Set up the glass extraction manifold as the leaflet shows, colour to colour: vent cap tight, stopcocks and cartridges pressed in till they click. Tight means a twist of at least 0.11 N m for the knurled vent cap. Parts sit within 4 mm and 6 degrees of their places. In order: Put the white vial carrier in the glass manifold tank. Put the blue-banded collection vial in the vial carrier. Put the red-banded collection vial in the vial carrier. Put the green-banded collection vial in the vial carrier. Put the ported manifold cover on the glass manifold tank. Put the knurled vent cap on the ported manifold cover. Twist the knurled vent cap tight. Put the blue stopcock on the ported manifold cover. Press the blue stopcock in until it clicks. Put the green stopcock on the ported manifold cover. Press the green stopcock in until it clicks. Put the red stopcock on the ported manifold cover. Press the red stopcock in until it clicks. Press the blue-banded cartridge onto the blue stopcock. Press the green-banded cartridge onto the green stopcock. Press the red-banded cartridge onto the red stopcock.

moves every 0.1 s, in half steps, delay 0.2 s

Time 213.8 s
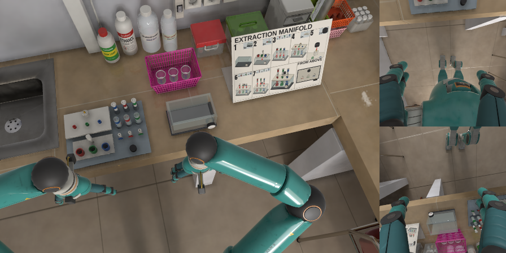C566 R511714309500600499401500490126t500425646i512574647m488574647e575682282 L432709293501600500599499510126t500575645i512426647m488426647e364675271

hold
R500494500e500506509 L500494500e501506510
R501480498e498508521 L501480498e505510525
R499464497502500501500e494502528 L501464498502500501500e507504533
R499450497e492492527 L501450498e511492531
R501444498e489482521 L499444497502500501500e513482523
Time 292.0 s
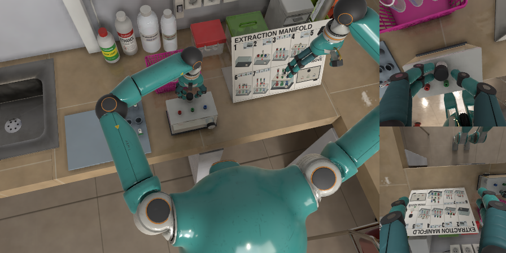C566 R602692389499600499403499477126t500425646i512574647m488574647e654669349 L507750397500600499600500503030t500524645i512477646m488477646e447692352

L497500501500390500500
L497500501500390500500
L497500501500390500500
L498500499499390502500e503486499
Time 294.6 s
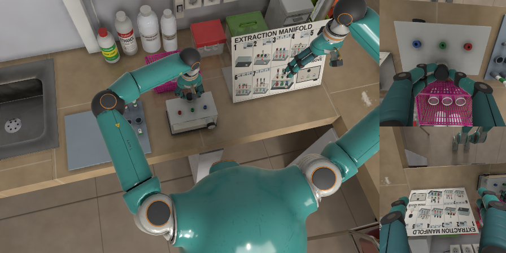C566 R602693389499600499403499477126t500425646i512574647m488574647e654669349 L506751396500600499402500478019t500518645i512482646m488482646e447683350

L499500502500576500500t500491497
L501500503498598499500
L501500503498608499500i500507498m500507498
L501500503500610500500t500490497i500508498m500508498
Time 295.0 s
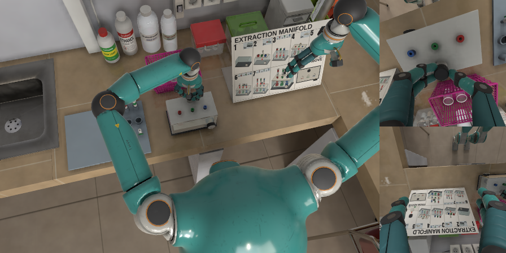C566 R602692389499600499403499477126t500425646i512574647m488574647e654669349 L506751396500600499402501520019t500518645i512482646m488482646e447685350

L501500503500610500500t500489496i500509497m500509497
L501500503498610499500
L502500501498610499500t500488496
L502500501501610498500m500509497e501506503
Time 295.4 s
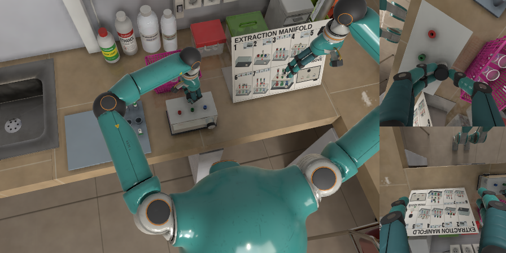C566 R602692389499600499403499477126t500425646i512574647m488574647e654669349 L506751397500600499447501585018t500518645i512482646m488482646e447688351

L502500501501610498500
L502500501500610500500
L502500501500610500500
L503500499498608499500
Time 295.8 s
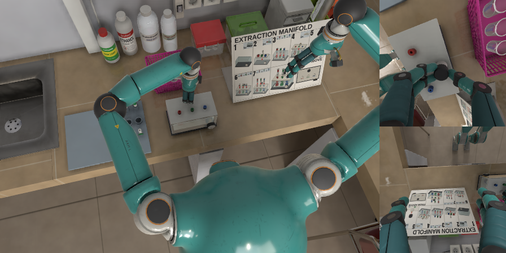C566 R602693389499600499403499477126t500425646i512574647m488574647e654669349 L506751397501600499525501597018t500517645i512482646m488482646e447690351

L503500499498608499500
L503500499500610500500
L503500499500610500500
L501500498498610499500e500502500
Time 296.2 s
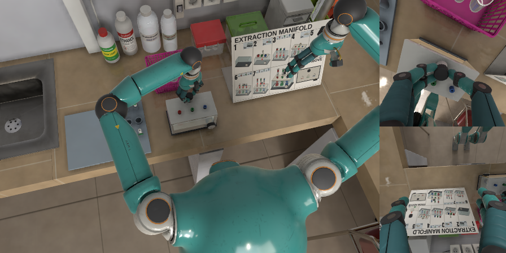C566 R602692389499600499403499477126t500425646i512574647m488574647e654669349 L507751397500600499587500549018t500517645i512482646m488482646e447692352

L501500498498610499500
L501500498499610497500
L501500498499610497500
L501500498500610500500
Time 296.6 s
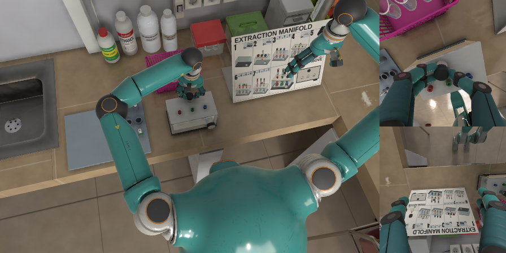C566 R602692389499600499403499477126t500425646i512574647m488574647e654669349 L507751396500600499595500470018t500517645i512482646m488482646e447693352

L501500498500610500500
L501500498498610499500
L501500498498610499500
L500500500499610497500
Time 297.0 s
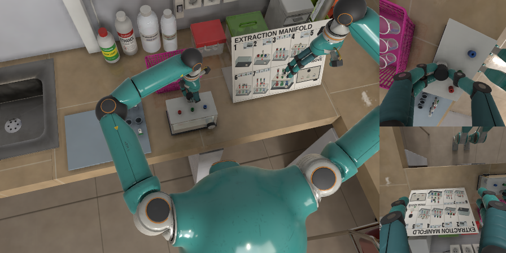C566 R602693389499600499403499477126t500425646i512574647m488574647e654669349 L507751396500600499544500410018t500517645i512482646m488482646e447695352

L500500500499610497500
L500500500498608499500e498500499
L501500498498588499500
L501500498500564500500
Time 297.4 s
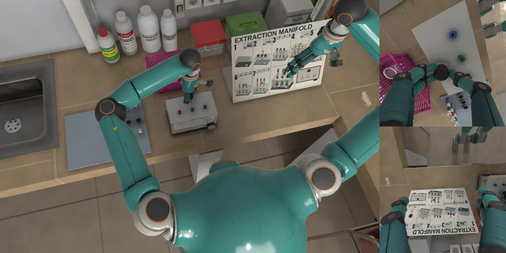C566 R602692389499600499403499477126t500425646i512574647m488574647e654669349 L506751396500600500465500406018t500517645i512482646m488482646e446696351

L501500498500534500500
L503500499500512500500
hold
hold
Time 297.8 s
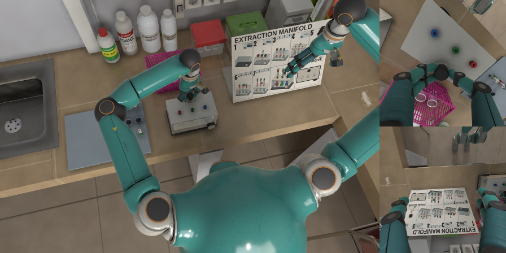C566 R602692389499600499403499477126t500425646i512574647m488574647e654669349 L506751396500600500432500427018t500517645i512482646m488482646e446696351

Lt500494498i500504499m500505499
Lt500501500i500500501m500500501
Lt500501500i500498500m500498500
Lt500502500i500497500m500497500
Lt500503500i500496500m500496500
Li500497500
Li500499500m500498500
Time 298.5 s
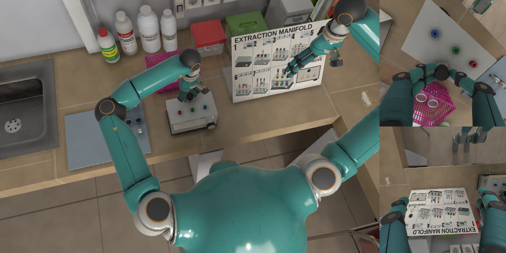C566 R602693389499600499403499477126t500425646i512574647m488574647e654669349 L506751396500600500432500427023t500520646i512480646m488480646e446696351

Lt500503500
Li500499500
hold
L500500500500488500500
L500498500500468500500m500499500
L500498500500442500500
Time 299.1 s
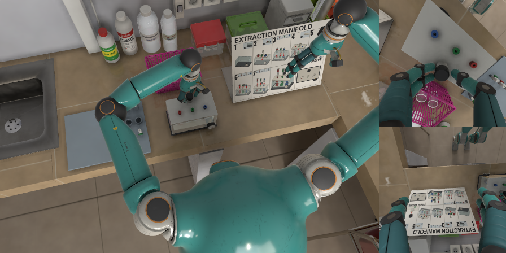C566 R602693389499600499403499477126t500425646i512574647m488574647e654669349 L506751396500600500432500427030t500524646i512477646m488477647e446696351

L500498500500418500500
L503500499500402500500
L503500499500396500500
L504500502499396502500
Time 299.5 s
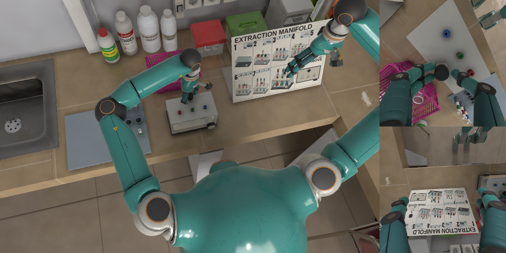C566 R602693389499600499403499477126t500425646i512574647m488574647e654669349 L506751396501600499466500406031t500525646i512477646m488476647e446696351

L502500501501396503500e504488500
L502500501502398501500
L501500503502398501500
L501502503500396500500
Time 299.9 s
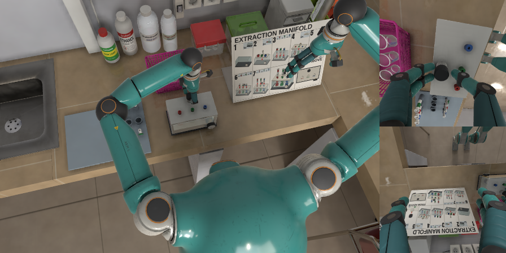C566 R602692389499600499403499477126t500425646i512574647m488574647e654669349 L507751396500600499540499409031t500525646i512477646m488476647e447695352

L501500503500396500500
L499500502502408501500
L499500502502428501500
L500500500500454500500t500494500i500504500m500505500
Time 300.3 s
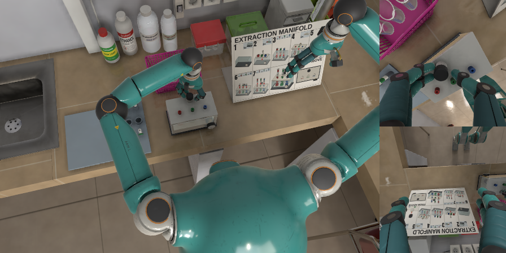C566 R602693389499600499403499477126t500425646i512574647m488574647e654669349 L507751396500600499593499462031t500525646i512477646m488476647e447694352

L500500500500480500500
Lt500494500i500504500m500505500
L502500501500500500500t500494500i500504501m500501500
Lt500499500i500504501
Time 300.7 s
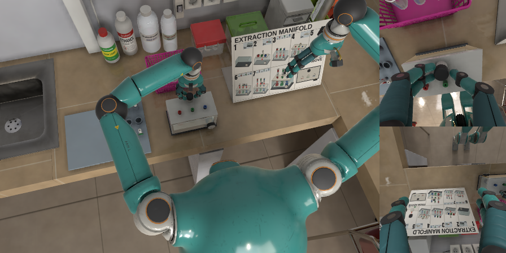C566 R602693389499600499403499477126t500425646i512574647m488574647e654669349 L507751396500600499600500498024t500521646i512480646m488479647e447693352

Lt500498500i500501500m500501500
L500500500t500494497i500504498m500507498
Lt500488496i500507497m500510497
L500500500500512500500t500488496i500508497m500510497
L500500500500532500500t500489496i500508497m500510497
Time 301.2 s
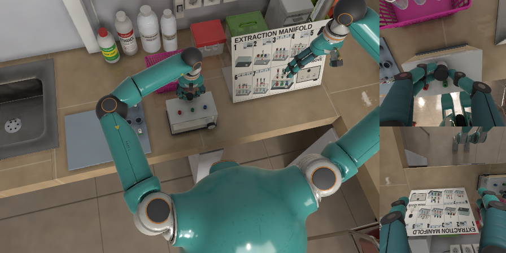C566 R602693389499600499403499477126t500425646i512574647m488574647e654669349 L507751397500600499600500498020t500518646i512481647m488479647e447693352

L501500498500558500500e500496500
L499500497500582500500
L499500497498598499500
L499500497498604499500
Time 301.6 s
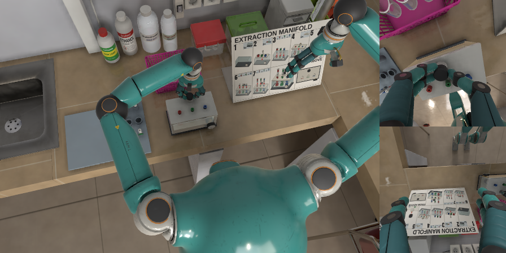C566 R602693389499600499403499477126t500425646i512574647m488574647e654669349 L507751396500600499597500475018t500516646i512482646m488480647e447693352

L499500497499604497500t500489495i500508497m500511497
L498500499499604497500t500490496m500510497
L498500499500604500500t500488495i500509497m500511497
L498500499500604500500t500486494i500510497m500512496
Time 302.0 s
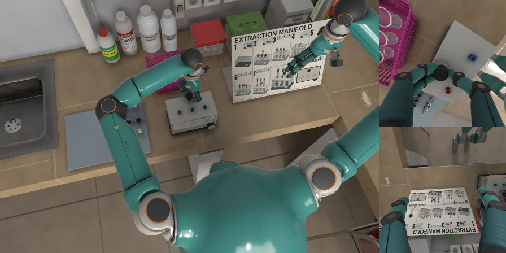C566 R602692389499600499403499477126t500425646i512574647m488574647e654669349 L507751396500600499554499416018t500516646i512482646m488480647e447695352

L498500499498604499500t500485494m500513496
L498500499498604499500t500487495i500509497m500511497
L499500502498592499500t500489495i500508497m500510497
L497500501500572500500t500487495i500509497m500511497
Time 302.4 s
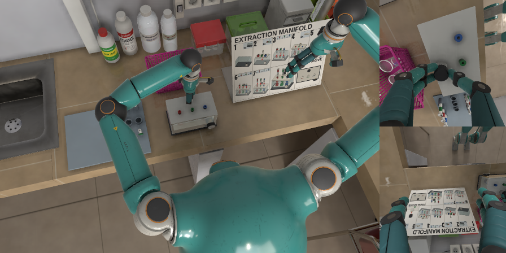C566 R602692389499600499403499477126t500425646i512574647m488574647e654669349 L507751396500600499481499402018t500517646i512483646m488481646e446696352

L496500503500546500500t500485494i500509497m500512496
L496500503500520500500m500514496
L499500502500506500500m500514495
hold
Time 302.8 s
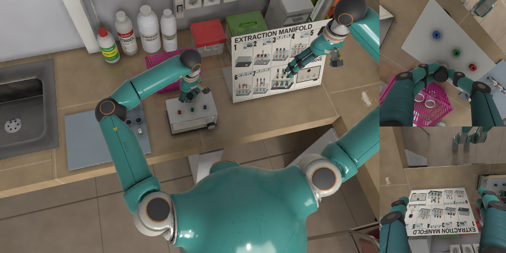C566 R602692388499600499403499477126t500425646i512574647m488574647e654669349 L506751395500600499434500425016t500516645i512485645m488480647e446697351

hold
Lt500492497i500504499m500507498
Lt500499500i500501500m500500501
Lt500501500i500499500m500498500
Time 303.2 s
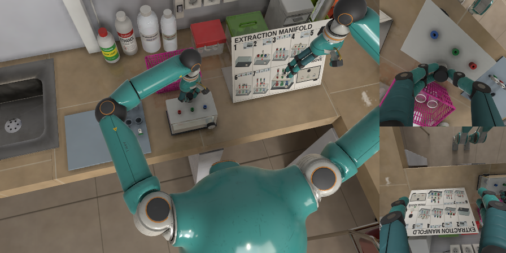C566 R602692389499600499403499477126t500425646i512574647m488574647e654669349 L506751395500600499432500427017t500517645i512485646m488481647e446697351

Lt500502500i500497500m500497500
Lt500503499i500496499m500496499
Lt500506499i500494500m500495499
Li500494501m500498500
Lt500503500i500496501
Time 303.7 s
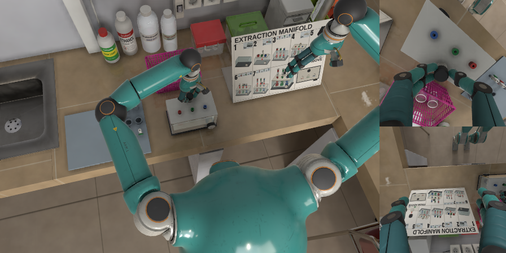C566 R602693389499600499403499477126t500425646i512574647m488574647e654669349 L506751396500600499432500427023t500520646i512482646m488478647e446697351

L500500500500490500500m500501500
L500500500500472500500e502490501
L502498501500448500500
L502498501500424500500m500501500
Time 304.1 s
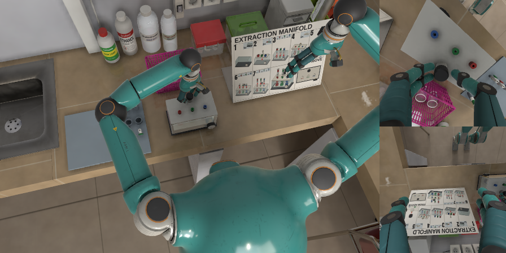C566 R602693389499600499403499477126t500425646i512574647m488574647e654669349 L506751396500600499434500425031t500524645i512477647m488475647e446697351

L503500499500420500500
L503500499500436500500
L503500499500458500500t500496500i500505500m500505500
L500500500m500505500
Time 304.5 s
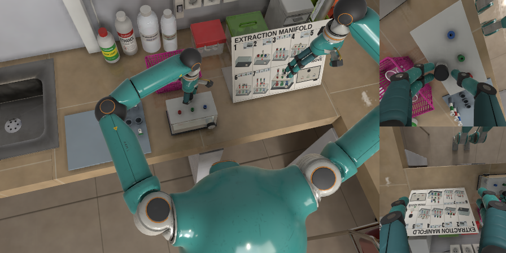C566 R602692389499600499403499477126t500425646i512574647m488574647e654669349 L507751396501600499476499403031t500524645i512477647m488476647e446695352

Lt500496500i500505500m500505500
Lt500496500i500505500m500501500
Lt500496500i500505500
Lt500498500i500505500
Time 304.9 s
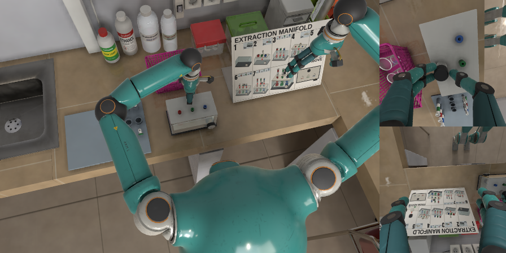C566 R602693389499600499403499477126t500425646i512574647m488574647e654669349 L507751396501600499495499400023t500521645i512481647m488479647e446695352

Lt500496498i500504498m500506498
Lt500491496i500507496m500511496
Lt500486494i500511495m500514495
Lm500512496
L500498500500510500500t500491497i500506498m500508498
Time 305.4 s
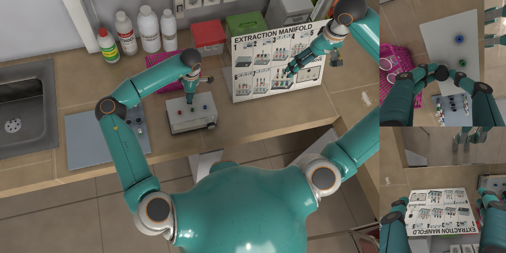C566 R602693389499600499403499477126t500425646i512574647m488574647e654669349 L507751396501600499494499400019t500518645i512484646m488481646e446695352

L500500500500528500500
L500500500500552500500
L498500499500576500500t500490496
L498500499500580500500t500488495i500508497m500508497
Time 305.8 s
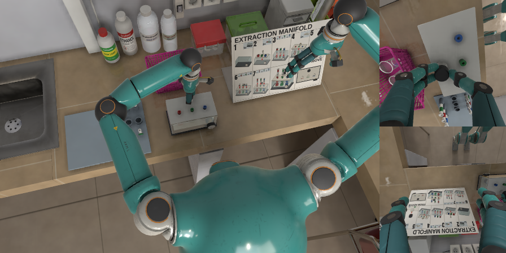C566 R602692389499600499403499477126t500425646i512574647m488574647e654669349 L507751396501600499485499401018t500518645i512484646m488482646e446696352

L501500498498566499500t500487495i500511497m500508498
L503500499498542499500t500486495i500513496
L503500499500520500500m500507498
Li500514495
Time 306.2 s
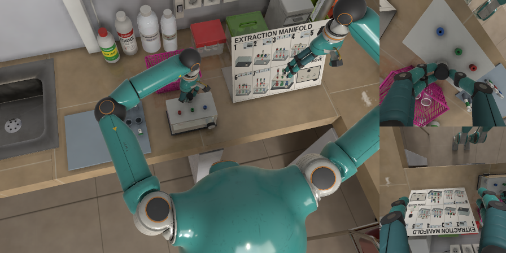C566 R602692389499600499403499477126t500425646i512574647m488574647e654669349 L506751396500600499438500421018t500518645i512482646m488484646e446697351

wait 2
Lt500493497i500507498m500503499
Lt500500499i500500501m500501500
Lt500501500i500498500m500498500
Lt500502500i500497500m500497500
L501500498t500503500i500496499m500496500
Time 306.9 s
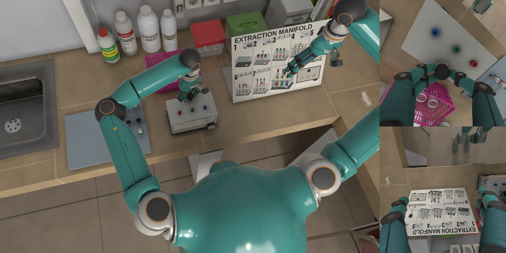C566 R602693389499600499403499477126t500425646i512574647m488574647e654669349 L506751396500600500432500427019t500519645i512481647m488485646e446697351

Lt500503500m500497500
Lm500497500
Lm500497500
L500500500500490500500t500501500m500497500
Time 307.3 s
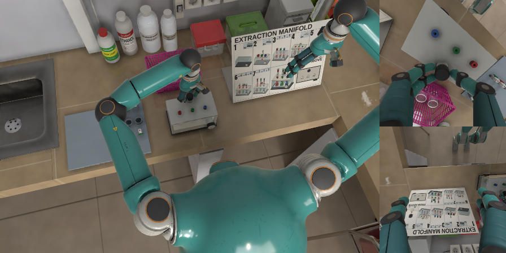C566 R602693389499600499403499477126t500425646i512574647m488574647e654669349 L506751396500600499432500427026t500523645i512478646m488481646e446697352

L500498500500470500500
L500498500500446500500
L502498501500424500500
L503500499500422500500
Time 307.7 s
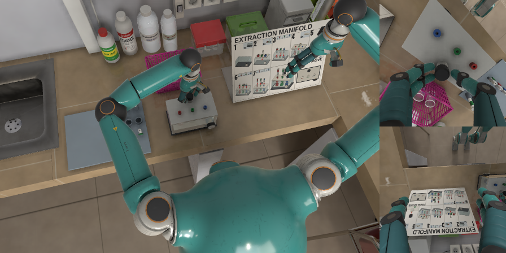C566 R602693389499600499403499477126t500425646i512574647m488574647e654669349 L506751396500600499439500421029t500524645i512477646m488477646e446697352

L503500499500436500500
L500500500500460500500t500496500i500504500m500504500e503490499
L500500500500482500500
Lt500496500i500504500m500504500
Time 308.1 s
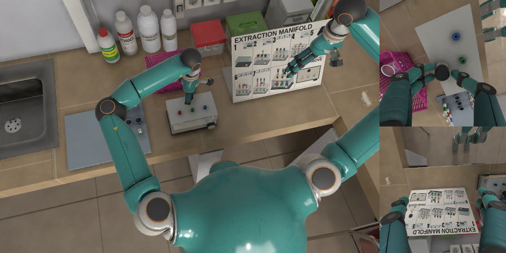C566 R602693389499600499403499477126t500425646i512574647m488574647e654669349 L507751396501600499487499401030t500524645i512477646m488477646e446696352

Lt500496500i500504500m500504500
Lt500496500i500504500m500504500
Lt500501500i500504500m500499500
Lt500499500i500501500m500501500
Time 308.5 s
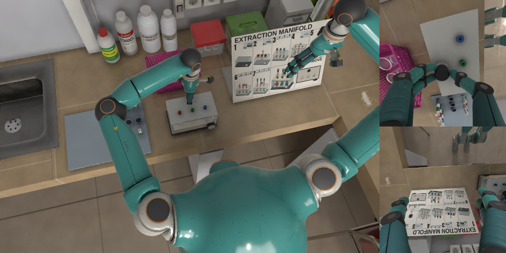C566 R602693389499600499403499477126t500425646i512574647m488574647e654669349 L507751396501600499495499400021t500520645i512482646m488481647e446695351

Lt500493497i500504498m500505498
Lt500487495i500507497m500510497
Lt500489496m500509497
L500500500500510500500
L500500500500528500500
L498500499500552500500
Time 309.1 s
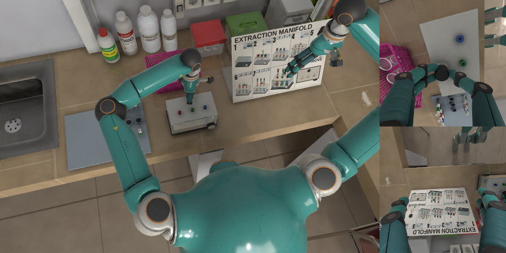C566 R602693389499600499403499477126t500425646i512574647m488574647e654668349 L507751396501600499494499400018t500518645i512484646m488482646e446695351

L498500499500576500500t500489496i500507498m500509497
L500500500500580500500t500487495i500509497m500509497
L503500499498566499500t500486495i500512496m500509497
L504500497498544499500
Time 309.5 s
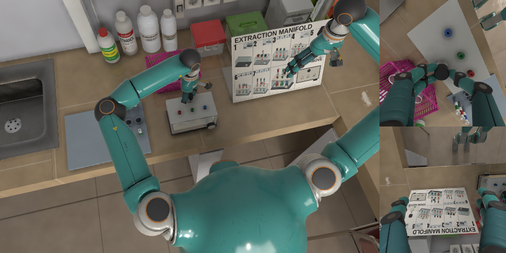C566 R602692389499600499403499477126t500425646i512574647m488574647e654668349 L506751396500600500453500412018t500518645i512482646m488484646e446696351

L505500496500522500500i500514495m500505498
hold
hold
Lt500490496i500511497m500503499
